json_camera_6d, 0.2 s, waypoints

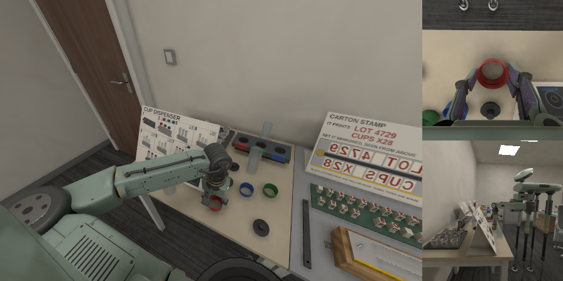R 17 242 556, 0 78 63, -90 -28 34, 58. Base. Head 26 39. Camera 569, 0 -78 -63
{"arm": {"position": [0.017, 0.242, 0.556], "rotation": [-0.439, 0.565, -0.699, -0.898, -0.276, 0.342], "gripper": 0.058}, "base": [0.000, 0.000, 0.000], "head": [0.455, 0.682]}

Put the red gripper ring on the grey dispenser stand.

{"arm": {"position": [0.023, 0.211, 0.547], "rotation": [-0.439, 0.566, -0.697, -0.898, -0.277, 0.341], "gripper": 0.051}, "base": [0.000, 0.000, 0.000], "head": [0.453, 0.682]}
